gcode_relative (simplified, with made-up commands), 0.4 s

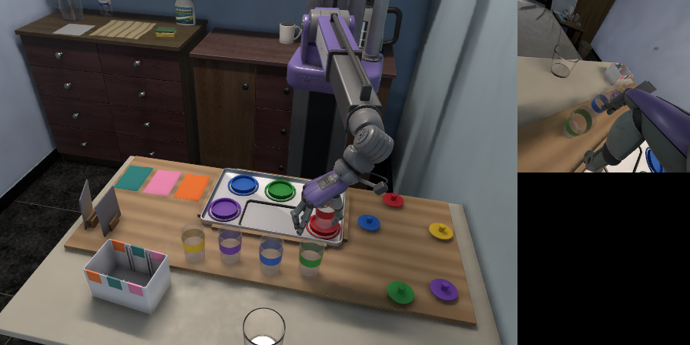R 848 128 987, 0 0 -100, 52 -86 0, 77, tips 15 2 122, 24 93 122, 7 94 123, -9 31 78, -18 32 70. Base. Camera 1564 181 1662, -77 -22 -60, -29 96 2

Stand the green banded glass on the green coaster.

G91 G1 X26.9 Y-1.5 Z-10.0
